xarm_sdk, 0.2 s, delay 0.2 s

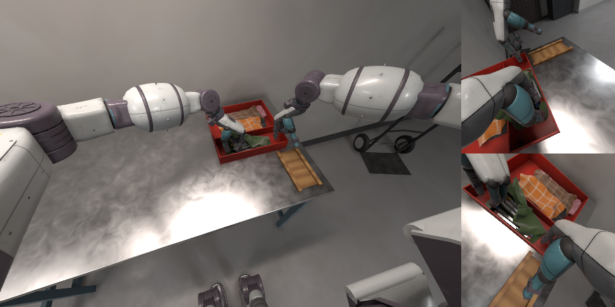R 569 -375 105, -50 -5 -86, 84 18 -50, 83, tips 21 -14 152, 22 126 154, 9 54 93. L 607 -141 71, -25 13 -96, -1 99 14, 12, tips 21 -35 153, 23 -81 155, 9 -54 93. Base. Head -14 54. Camera 164 -18 672, 56 -14 -81, -25 -97 0
right.set_servo_cartesian([569.0, -374.7, 104.8, -149.8, -2.7, 100.7])
right.set_gripper_position(594)
right.move_thumb(21.1, -13.5, 151.9)
right.move_index(21.5, 125.8, 153.9)
right.move_middle(8.8, 54.3, 92.9)
left.set_servo_cartesian([606.5, -141.0, 70.7, 171.8, -14.2, -177.5])
left.set_gripper_position(84)
left.move_thumb(21.4, -35.3, 153.0)
left.move_index(23.1, -81.0, 155.1)
left.move_middle(8.5, -54.1, 92.8)
base.move(0.0, 0.0, 0.0)
head.move(-14.3, 54.5)

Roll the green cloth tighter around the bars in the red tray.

right.set_servo_cartesian([568.9, -374.5, 105.0, -149.8, -2.7, 100.7])
right.move_thumb(21.2, -13.6, 152.1)
right.move_index(21.1, 129.3, 152.7)
right.move_middle(8.8, 54.3, 92.8)
left.set_servo_cartesian([618.6, -142.5, 87.2, 173.4, -12.4, -171.8])
left.set_gripper_position(112)
left.move_thumb(21.4, -32.5, 153.0)
left.move_index(23.1, -82.8, 155.1)
left.move_middle(8.5, -54.0, 92.8)
base.move(0.0, 0.1, 0.0)
head.move(-14.2, 54.5)
